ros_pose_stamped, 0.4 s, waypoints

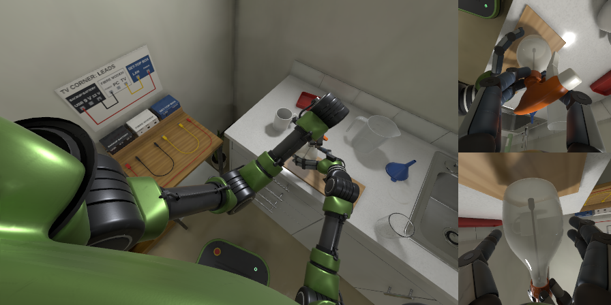R 604 -129 85, 57 64 -51, -74 67 1, 108, tips 0 -64 145, 12 62 146, -12 62 147. L 609 -118 177, 5 -20 -98, 98 20 1, 17, tips 0 17 144, 12 -14 145, -12 -20 146. Base. Camera 97 24 773, 48 20 -85, 37 -93 0
right_pose: {position: {x: 0.6040, y: -0.1289, z: 0.0847}, orientation: {x: -0.348, y: 0.795, z: 0.207, w: 0.452}}
right_gripper: {position: 0.1084}
right_thumb: {thumb_x: 0.0000, thumb_y: -0.0636, thumb_z: 0.1451}
right_index: {index_x: 0.0115, index_y: 0.0619, index_z: 0.1463}
right_middle: {middle_x: -0.0115, middle_y: 0.0619, middle_z: 0.1467}
left_pose: {position: {x: 0.6086, y: -0.1176, z: 0.1773}, orientation: {x: 0.628, y: 0.771, z: -0.062, w: 0.081}}
left_gripper: {position: 0.0172}
left_thumb: {thumb_x: 0.0000, thumb_y: 0.0174, thumb_z: 0.1440}
left_index: {index_x: 0.0115, index_y: -0.0141, index_z: 0.1452}
left_middle: {middle_x: -0.0115, middle_y: -0.0197, middle_z: 0.1457}
base: {forward: 0.0000, left: 0.0000, turn_left: 0.000}

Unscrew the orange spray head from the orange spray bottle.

right_pose: {position: {x: 0.6060, y: -0.1301, z: 0.0865}, orientation: {x: -0.507, y: 0.702, z: 0.294, w: 0.405}}
right_gripper: {position: 0.1087}
right_thumb: {thumb_x: 0.0000, thumb_y: -0.0638, thumb_z: 0.1449}
right_index: {index_x: 0.0115, index_y: 0.0621, index_z: 0.1462}
right_middle: {middle_x: -0.0115, middle_y: 0.0621, middle_z: 0.1467}
left_pose: {position: {x: 0.6120, y: -0.1187, z: 0.1773}, orientation: {x: 0.799, y: 0.592, z: -0.081, w: 0.069}}
left_gripper: {position: 0.0023}
left_thumb: {thumb_x: 0.0000, thumb_y: -0.0161, thumb_z: 0.1256}
left_index: {index_x: 0.0115, index_y: 0.0105, index_z: 0.1332}
left_middle: {middle_x: -0.0115, middle_y: 0.0169, middle_z: 0.1240}
base: {forward: 0.0000, left: -0.0001, turn_left: 0.000}
